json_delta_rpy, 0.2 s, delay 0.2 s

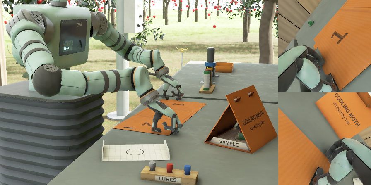R 544 -167 -3, 0 0 -100, 100 2 0, 21, tips 13 16 90, 14 62 91, 5 37 63. L 405 289 -2, 1 0 -100, -100 -1 -1, 20, tips 14 -16 90, 14 -61 91, 5 -37 63. Base. Camera 989 -1391 409, -39 90 -21, 91 40 0

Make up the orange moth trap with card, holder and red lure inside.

{"right": {"grip": 0.19, "thumb": {"thumb_x": -0.1, "thumb_y": 0.4, "thumb_z": 0.0}, "index": {"index_x": 0.2, "index_y": -1.2, "index_z": -0.7}}, "left": {"grip": 0.14, "thumb": {"thumb_x": 1.0, "thumb_y": -4.0, "thumb_z": 0.1}, "index": {"index_x": 1.4, "index_y": 3.4, "index_z": 0.1}}}
